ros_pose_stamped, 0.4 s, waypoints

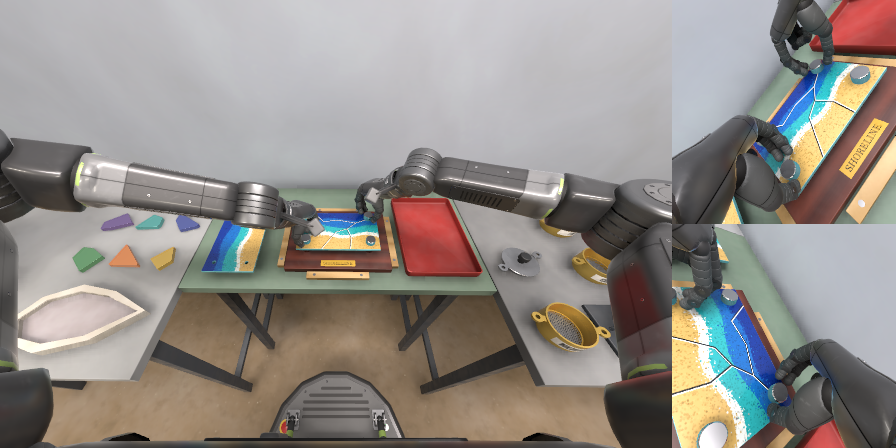R 533 -92 70, -1 1 -100, 83 56 0, 31, tips 15 24 125, 24 70 126, 7 70 125, -10 40 66, -22 39 59. L 451 78 70, 0 0 -100, -92 40 0, 31, tips 15 -24 124, 24 -70 125, 6 -70 126, -10 -40 66, -21 -40 59. Base. Head 0 46. Camera 92 0 525, 66 0 -75, 0 -100 0
right_pose: {position: {x: 0.5326, y: -0.0918, z: 0.0701}, orientation: {x: -0.470, y: -0.883, z: -0.001, w: 0.005}}
right_gripper: {position: 0.0306}
right_thumb: {thumb_x: 0.0155, thumb_y: 0.0242, thumb_z: 0.1246}
right_index: {index_x: 0.0236, index_y: 0.0697, index_z: 0.1257}
right_middle: {middle_x: 0.0067, middle_y: 0.0699, middle_z: 0.1249}
right_ring: {ring_x: -0.0099, ring_y: 0.0404, ring_z: 0.0660}
right_little: {little_x: -0.0216, little_y: 0.0393, little_z: 0.0592}
left_pose: {position: {x: 0.4510, y: 0.0780, z: 0.0704}, orientation: {x: -0.548, y: 0.837, z: -0.001, w: 0.002}}
left_gripper: {position: 0.0312}
left_thumb: {thumb_x: 0.0150, thumb_y: -0.0239, thumb_z: 0.1244}
left_index: {index_x: 0.0238, index_y: -0.0699, index_z: 0.1251}
left_middle: {middle_x: 0.0060, middle_y: -0.0703, middle_z: 0.1256}
left_ring: {ring_x: -0.0102, ring_y: -0.0401, ring_z: 0.0658}
left_little: {little_x: -0.0213, little_y: -0.0396, little_z: 0.0590}
base: {forward: 0.0000, left: 0.0000, turn_left: 0.000}
head: {pan: 0.000, tilt: 0.806}

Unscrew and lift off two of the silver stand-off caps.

right_pose: {position: {x: 0.5315, y: -0.0919, z: 0.0700}, orientation: {x: -0.468, y: -0.884, z: 0.001, w: 0.004}}
right_gripper: {position: 0.0145}
right_thumb: {thumb_x: 0.0145, thumb_y: 0.0301, thumb_z: 0.1247}
right_index: {index_x: 0.0236, index_y: 0.0593, index_z: 0.1257}
right_middle: {middle_x: 0.0066, middle_y: 0.0607, middle_z: 0.1257}
right_ring: {ring_x: -0.0099, ring_y: 0.0404, ring_z: 0.0658}
right_little: {little_x: -0.0212, little_y: 0.0394, little_z: 0.0590}
left_pose: {position: {x: 0.4512, y: 0.0780, z: 0.0704}, orientation: {x: -0.552, y: 0.834, z: 0.000, w: 0.002}}
left_gripper: {position: 0.0167}
left_thumb: {thumb_x: 0.0150, thumb_y: -0.0288, thumb_z: 0.1245}
left_index: {index_x: 0.0239, index_y: -0.0627, index_z: 0.1252}
left_middle: {middle_x: 0.0060, middle_y: -0.0599, middle_z: 0.1252}
left_little: {little_x: -0.0209, little_y: -0.0396, little_z: 0.0592}
base: {forward: -0.0001, left: 0.0000, turn_left: 0.000}
